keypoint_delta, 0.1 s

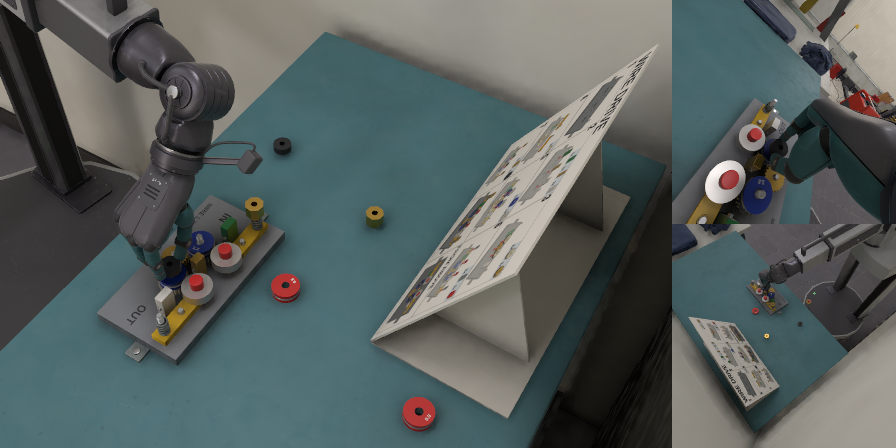R -208 830 616, 0 100 1, -58 1 -82, 4, tips 16 30 121, 16 66 123, 7 33 70, -8 29 64, -17 31 56. Base. Camera 890, 1 77 63, 100 -1 0

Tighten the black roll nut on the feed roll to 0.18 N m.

R500492501497500496503500502t500499500i500501500m500500500r500500499l500500501 B500500500
